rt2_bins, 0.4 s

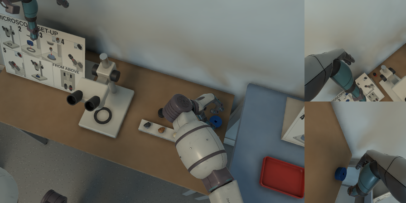R 798 -406 86, -1 -74 -68, 100 -1 -1, 47, tips 22 12 153, 21 104 154, 8 54 93. L 667 193 496, 0 0 -100, -100 0 0, 119, tips 21 14 152, 30 -130 154, 6 -130 154. Base. Camera 346 -333 1107, 35 18 -92, 48 -88 1

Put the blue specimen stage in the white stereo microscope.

0 134 124 117 120 128 127 154 128 128 128 128 128 128 128 128 128 128 128 128 128 128 128 0 128 128 128 128 128 128 128 128 128 128 128 128
